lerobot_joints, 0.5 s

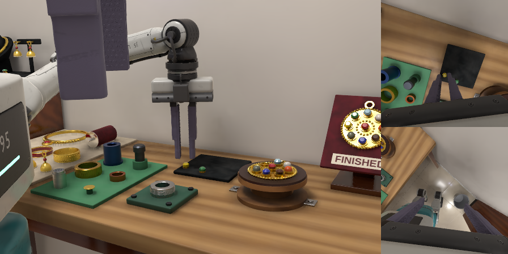R joints 161 37 -112 88 -35 115 -127, 309 -208 303, 0 0 -100, 0 -100 0, 128. L joints 135 76 -118 108 -75 102 -67, 383 401 45, 0 0 -100, 99 -14 0, 20. Torso joints 212. Base. Camera 357 -511 331, 4 97 -24, 100 -5 -3
{"right_j1.pos": 161.0, "right_j2.pos": 36.9, "right_j3.pos": -112.0, "right_j4.pos": 88.4, "right_j5.pos": -34.6, "right_j6.pos": 115.1, "right_j7.pos": -126.8, "right_grip.pos": 100, "left_j1.pos": 134.7, "left_j2.pos": 75.7, "left_j3.pos": -117.5, "left_j4.pos": 108.2, "left_j5.pos": -75.2, "left_j6.pos": 102.0, "left_j7.pos": -66.6, "left_grip.pos": 16, "t1.pos": 211.9, "forward.pos": 0.0, "left.pos": 0.0, "turn_left.pos": 0.0}

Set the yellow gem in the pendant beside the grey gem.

{"right_j1.pos": 161.0, "right_j2.pos": 36.9, "right_j3.pos": -112.0, "right_j4.pos": 88.4, "right_j5.pos": -34.6, "right_j6.pos": 115.1, "right_j7.pos": -126.8, "right_grip.pos": 100, "left_j1.pos": 132.7, "left_j2.pos": 76.5, "left_j3.pos": -118.1, "left_j4.pos": 109.5, "left_j5.pos": -76.7, "left_j6.pos": 99.8, "left_j7.pos": -66.3, "left_grip.pos": 16, "t1.pos": 211.9, "forward.pos": -0.1, "left.pos": -0.1, "turn_left.pos": 0.0}
